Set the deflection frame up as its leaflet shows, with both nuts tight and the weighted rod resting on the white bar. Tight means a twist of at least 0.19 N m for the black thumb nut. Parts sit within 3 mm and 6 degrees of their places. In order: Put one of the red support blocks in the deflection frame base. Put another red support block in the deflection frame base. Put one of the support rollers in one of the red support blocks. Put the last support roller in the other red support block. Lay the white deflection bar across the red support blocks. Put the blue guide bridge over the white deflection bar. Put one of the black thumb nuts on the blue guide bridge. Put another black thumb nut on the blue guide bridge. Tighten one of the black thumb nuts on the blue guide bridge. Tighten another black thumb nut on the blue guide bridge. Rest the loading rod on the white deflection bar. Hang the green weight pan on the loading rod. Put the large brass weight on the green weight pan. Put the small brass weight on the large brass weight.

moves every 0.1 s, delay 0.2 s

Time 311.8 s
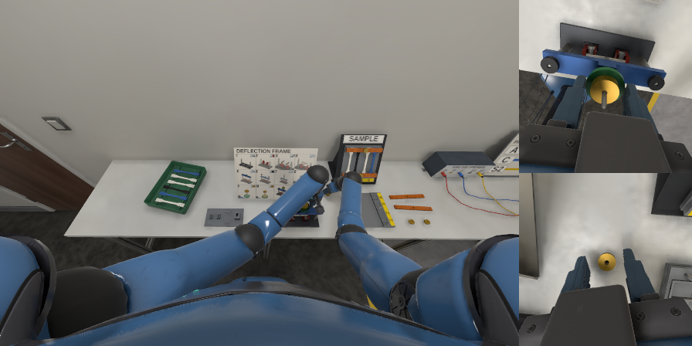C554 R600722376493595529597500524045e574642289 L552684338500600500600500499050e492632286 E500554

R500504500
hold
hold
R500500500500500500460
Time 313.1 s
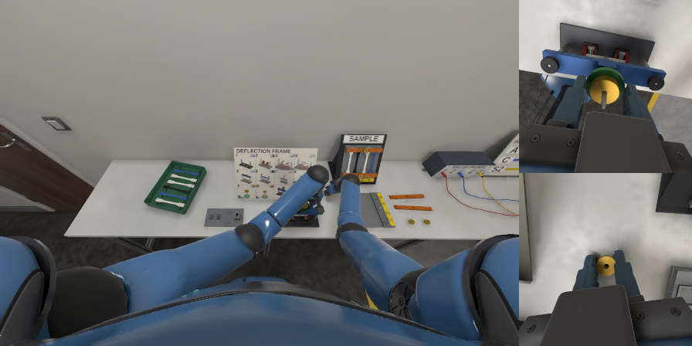C554 R600722376493595530597500524025e574641289 L552684338500600500600500499050e492632286 E500554

R500490500
hold
hold
hold
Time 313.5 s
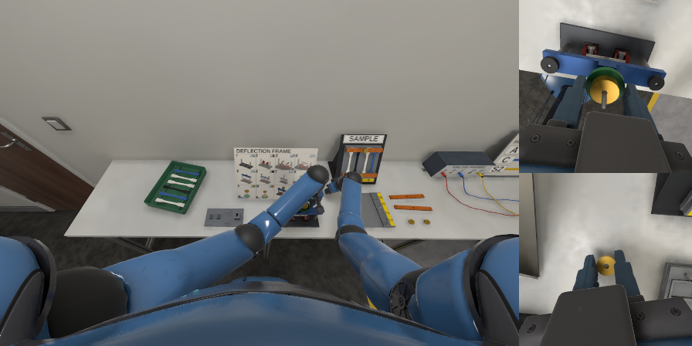C554 R600718376493595530597500524025e574642288 L552684338500600500600500499050e492632286 E500554

hold
hold
R494492495 L500490500501500499500
R487483489 L498480500503500497500
R480475484 L487474499506500494500
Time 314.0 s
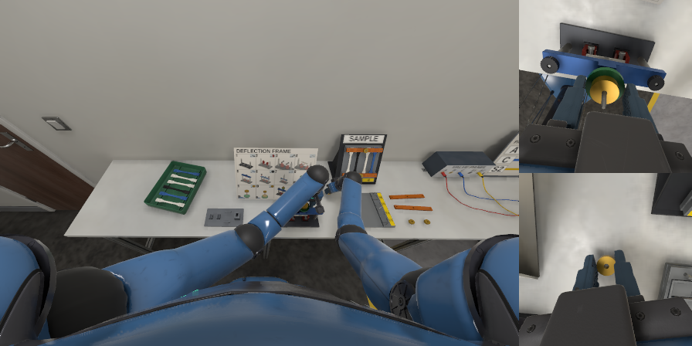C554 R599717376493595530597500524025e573643286 L552682338500600500600500499050e492633285 E500554

R475469481 L473473498508500492500
R471466478 L460479497509500491500
R470464477 L452486497510500492500
R469464477 L449492497510500494500
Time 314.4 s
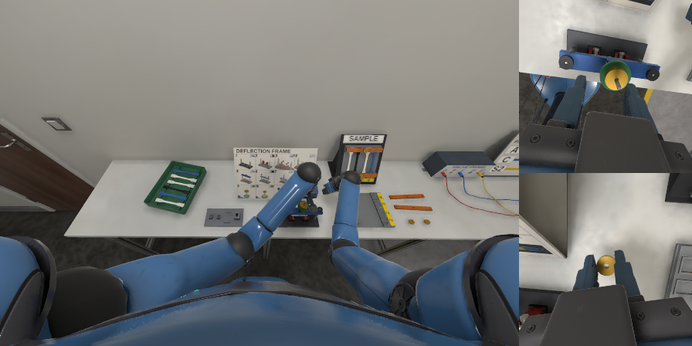C554 R589704368493595530597499524025e565649275 L541672338512599512599488498050e481642279 E500554

R470464477 L449495497509500495500
R471464477500499501500 L449498496506500498500
R471464477 L448500496503499501500
R470464477 L447500496504499502500
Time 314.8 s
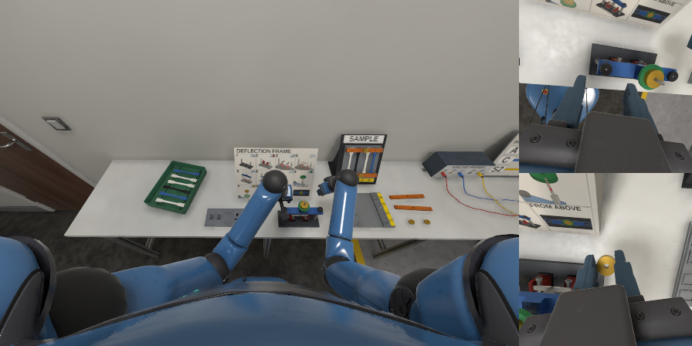C554 R574686356493595530597499524025e560653265 L516669336520595525598481496050e464651267 E500554

R470464477 L446500496506499501500
R469465477504500500500 L446501496506499502500
R468467478507500500500 L446501495504499504500
R471476479503500501500 L446500494502499505500
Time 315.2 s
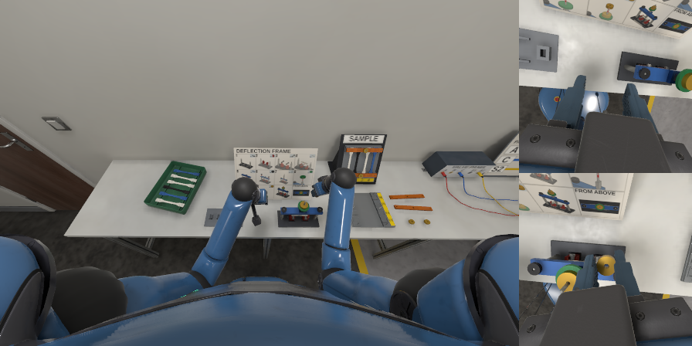C554 R563672347493594533597498524025e557654257 L495669335518593531598482496050e452655256 E500554

R476486482498499501500 L446500495502499506500
R485500488495499501500 L446502496502499507500
R493509495495500501500 L446503496501499507500
R498508499497500500500 L446506496500498507500
